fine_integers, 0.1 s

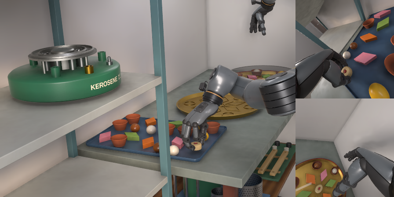R 657 -488 249, -1 1 -100, 77 -64 -2, 96, tips 17 -13 122, 29 106 123, 6 107 125, -18 107 121. L 446 400 32, 0 0 -100, -27 -96 0, 29, tips 17 -24 124, 26 -69 125, 6 -69 124, -13 -40 65. Base. Camera -270 1459 568, 62 -73 -29, -77 -63 -7
65714,-48837,24854,-28343,-13228,121,9600,1685,-1270,12194,2906,10597,12349,560,10700,12461,-1797,10680,12108,44611,39958,3213,-31090,4208,0,2915,1657,-2351,12377,2555,-6933,12473,560,-6898,12440,-1315,-4024,6468,0,0,0

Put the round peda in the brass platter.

65710,-48858,24850,-28342,-13227,117,9600,1682,-1267,12195,2905,10593,12351,560,10697,12462,-1797,10676,12109,45415,38008,5700,-30947,5156,0,1424,1776,-2716,12267,2553,-6620,12415,560,-6743,12396,-1315,-4024,6168,0,0,2
